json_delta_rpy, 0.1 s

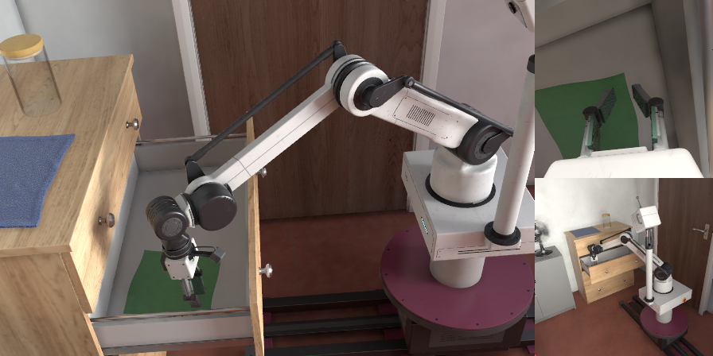R 759 358 625, -13 2 -99, 15 99 0, 29. Base. Camera 563 1303 1687, 1 -79 -61, -100 4 -7

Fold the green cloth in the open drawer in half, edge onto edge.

{"arm": {"position": {"x": -3.1, "y": -0.8, "z": -8.0}}}
